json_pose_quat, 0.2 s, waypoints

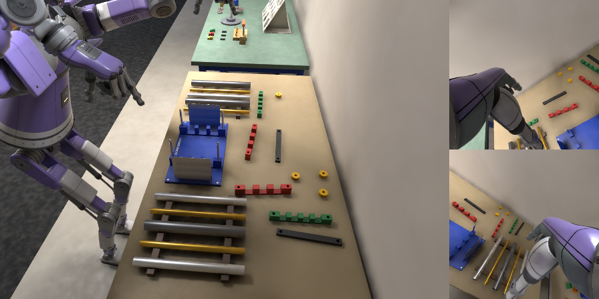R 387 -296 427, 0 1 -100, 100 -2 0, 72, tips 15 -12 123, 16 105 124, 6 44 74, -10 40 66. L 573 101 496, 0 0 -100, -100 0 0, 72, tips 15 12 123, 15 -106 124, 6 -44 74, -10 -40 66. Base. Camera 677 -819 784, -6 73 -68, 100 8 0
{"right": {"position": [0.387, -0.296, 0.427], "rotation": [0.006, -0.714, -0.701, -0.004], "gripper": 0.072, "thumb": [0.015, -0.012, 0.123], "index": [0.016, 0.105, 0.124], "middle": [0.006, 0.044, 0.074], "ring": [-0.010, 0.040, 0.066]}, "left": {"position": [0.573, 0.101, 0.496], "rotation": [0.000, 0.707, -0.707, -0.001], "gripper": 0.072, "thumb": [0.015, 0.012, 0.123], "index": [0.015, -0.106, 0.124], "middle": [0.006, -0.044, 0.074], "ring": [-0.010, -0.040, 0.066]}, "base": [0.000, 0.000, 0.000]}

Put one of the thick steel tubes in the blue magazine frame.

{"right": {"position": [0.393, -0.323, 0.414], "rotation": [0.059, -0.767, -0.638, -0.044], "gripper": 0.071, "index": [0.016, 0.106, 0.124]}, "left": {"gripper": 0.071, "index": [0.016, -0.106, 0.124], "ring": [-0.010, -0.040, 0.067]}}
